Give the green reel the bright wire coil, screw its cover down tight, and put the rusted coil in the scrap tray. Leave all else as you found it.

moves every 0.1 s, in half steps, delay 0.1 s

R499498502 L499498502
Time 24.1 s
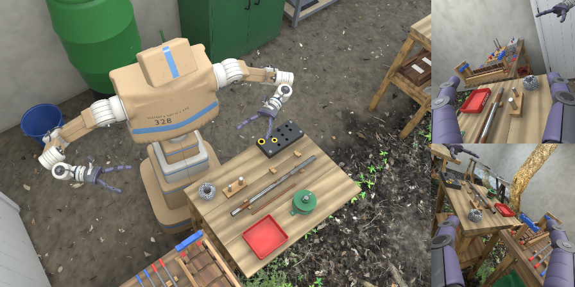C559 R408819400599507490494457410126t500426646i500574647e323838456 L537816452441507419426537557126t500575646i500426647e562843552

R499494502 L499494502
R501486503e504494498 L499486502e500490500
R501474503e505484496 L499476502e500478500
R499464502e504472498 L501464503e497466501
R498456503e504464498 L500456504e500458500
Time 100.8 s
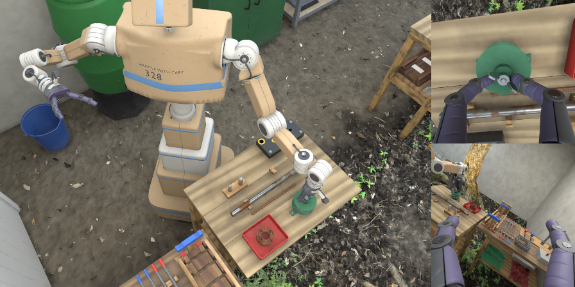C559 R373766443578507438446457427126t500426646i500574647e333789534 L592853395500600500415500448024t500520646i500479646e554799450

Lt500496500i500504500
Lt500496500i500504500
Lt500499500i500504500
Lt500494498i500509497
Lt500485493i500521490
L500498502t500477488i500532481
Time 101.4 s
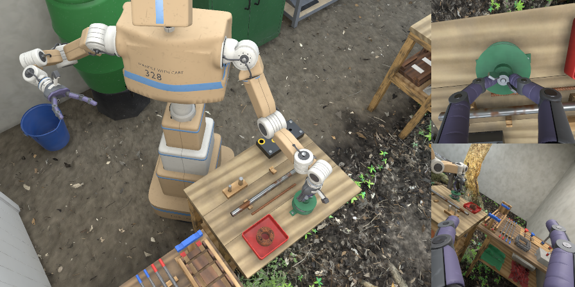C559 R373766443578507438446457427126t500426646i500574647e333789534 L592853395500600500415500448015t500516646i500485646e554799450

L500498502500506500500t500476487i500533480
L500496502500542500500t500475487i500534480
L500496502498580500500
L500496502498600500500t500475487i500535479
L500496502500606500500
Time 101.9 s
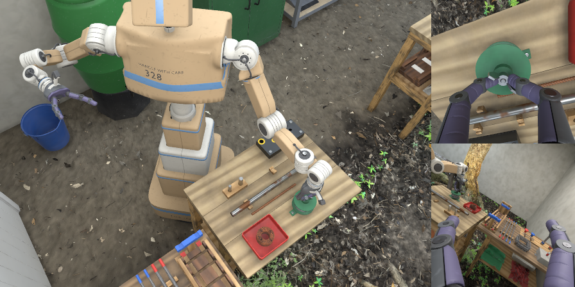C559 R373766443578507438446457427126t500426646i500574647e333789534 L592853395500600500404500472011t500514645i500487645e554800451

L500496502500604500500t500474486i500537477
L500496502500606500500
L500496502500604500500
L500496502500606500500
L500496502500606500500
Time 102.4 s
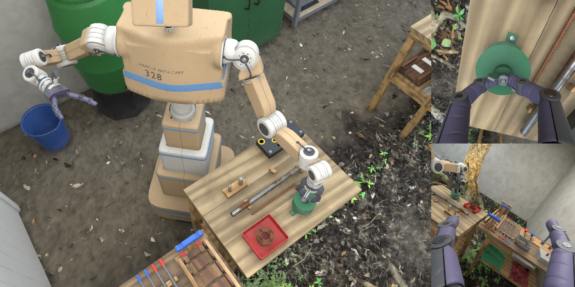C559 R373766443578507438446457427126t500426646i500574647e333789534 L592853395501600500421501561011t500514645i500486645e554800451

L500496500500598502500
L500496500500564502500
L500496500500528500500
hold
hold
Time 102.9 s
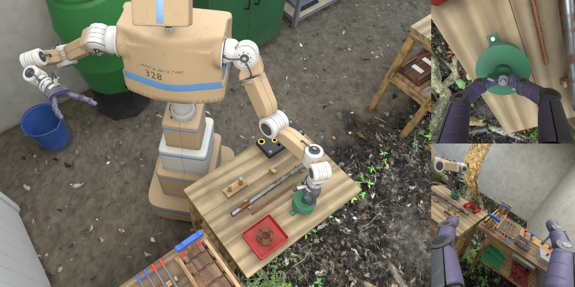C559 R373766444578507438446457427126t500426646i500574647e333789534 L592853395500600500474500596012t500515645i500486645e556798450

L500496502500500500500t500479490i500529485
L500496502500496500500t500493497i500511496
L500496502500492500500t500501500i500499500
L500492500498490500500t500503500i500497500
L500480502492490496500t500505500i500495500
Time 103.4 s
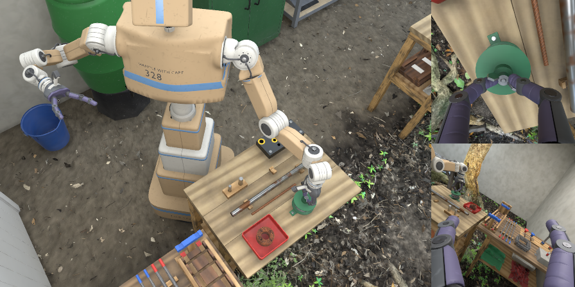C559 R373766443578507438446457427126t500426646i500574647e333789534 L592853395500600500470500595013t500516645i500486646e555798450

L498464504486492491500t500518500i500481500
L496452508479492487500t500526499i500473500
L493448514475490485500t500522500i500480501
L485452525471484487500t500509500i500490500
L478460535471478489500t500499501
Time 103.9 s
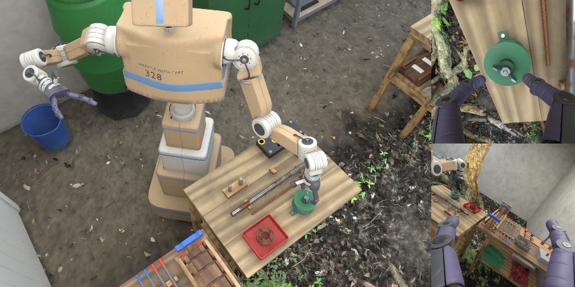C559 R373766443578507438446457427126t500426646i500574647e333789534 L592844395509599486463516591061t500541645i500463646e548805454

L474468541472474491500e430534537
L472474543474474493500
L470476543474474493500
L474478541476474495500
L480482533482480497500
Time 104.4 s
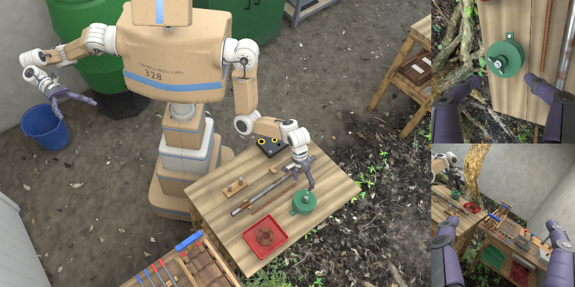C559 R373766443578507438446457427126t500426646i500574647e333788534 L585836405522591465447541574062t500540646i500461646e530813464

L487488525486486499500
L495494514492492498500
hold
hold
hold
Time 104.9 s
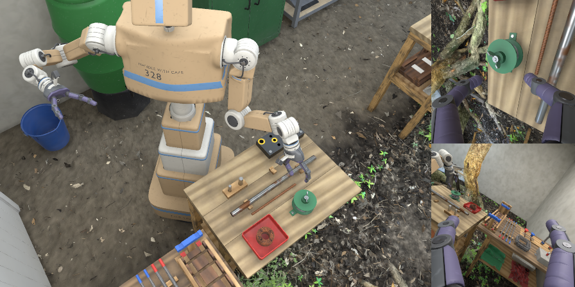C559 R373766444578507438446457427126t500426646i500574647e333788534 L582833410529586458440550562062t500540646i500461646e522815471

hold
L500498502
hold
hold
hold
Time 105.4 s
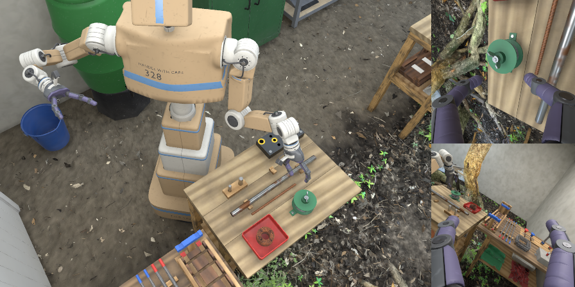C559 R373766444578507438446457427126t500426646i500574647e333788534 L582833409528586458440550563062t500540646i500461646e522815471

hold
hold
hold
hold
hold
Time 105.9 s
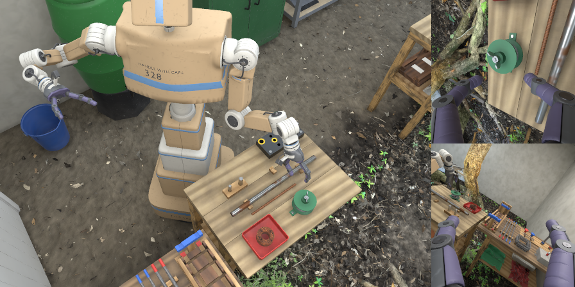C559 R373766444578507438446457427126t500426646i500574647e333788534 L582833409528586458440550563062t500540646i500461646e522815471

done
